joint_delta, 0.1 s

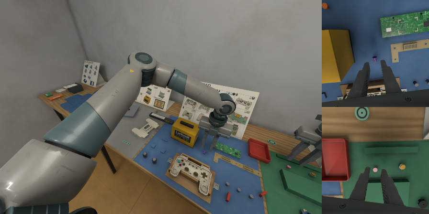R joints 113 56 -124 91 -77 75 -131, 623 -443 63, 0 1 -100, -33 -95 -1, 28. L joints 108 5 -113 96 110 -69 73, 545 -59 60, -4 1 -100, -16 -99 0, 28. Torso joints 603. Base. Camera 137 31 545, 77 31 -56, 38 -93 0

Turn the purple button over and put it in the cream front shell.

R499500500499500500499500 L441480516372589411393501 B500500500
